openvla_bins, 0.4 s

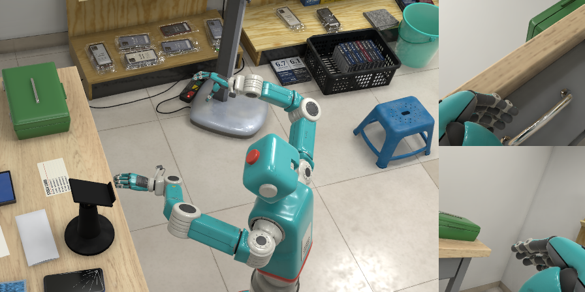R -58 -178 2036, -82 49 30, -54 -84 -8, 63, tips 10 -8 81, 14 70 82, 3 70 83, -8 70 80, -19 69 68. L -305 111 2027, -84 18 51, 53 41 74, 38, tips 10 -7 82, 14 -55 83, 3 -55 82, -8 -55 81, -18 -56 72. Camera 2433, 12 -64 -76

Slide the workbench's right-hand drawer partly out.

128 128 128 128 128 128 255 128 128 128 128 128 128 128 128 128 128 128 128 128 128 128 91 131 133 118 131 131 154 128 128 128 128 128 128 128 128 128 128 128 128 128 128 128
